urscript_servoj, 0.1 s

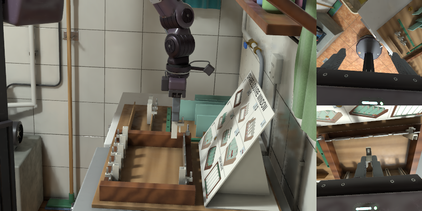R joints 23 119 -76 107 -36 13 133, 192 -591 182, 0 1 -100, -70 -71 0, 13. L joints 135 12 -115 88 -78 44 161, 482 36 479, 0 0 -100, 0 -100 0, 110. Torso joints 915. Base. Camera -783 -1547 669, 65 69 -32, 73 -68 4
servoj([0.4037, 2.0776, -1.3327, 1.8650, -0.6241, 0.2326, 2.3293]) # right
rq_move(225) # right
servoj([2.3586, 0.2041, -2.0104, 1.5401, -1.3599, 0.7729, 2.8146]) # left
rq_move(0) # left
set_torso([0.915])
set_base([0.000, 0.000, 0.0000])

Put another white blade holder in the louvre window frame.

servoj([0.3878, 2.0508, -1.4186, 1.7074, -0.5520, 0.3262, 2.2388]) # right
rq_move(255) # right
servoj([2.3580, 0.2034, -2.0115, 1.5383, -1.3600, 0.7732, 2.8133]) # left
set_base([0.000, 0.000, 0.0001])
